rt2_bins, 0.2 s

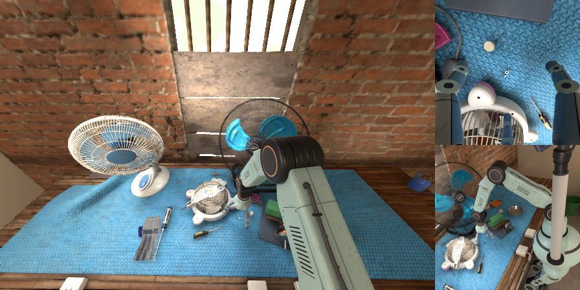R 472 90 795, 0 0 -100, -73 68 0, 142, tips 0 -82 147, 71 41 147, -71 41 147. Base. Camera 57 211 1569, 80 1 -60, 1 -100 0

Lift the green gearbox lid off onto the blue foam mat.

0 128 126 144 128 128 127 29 128 138 128 120 123 128 136 123 128 128 128 128
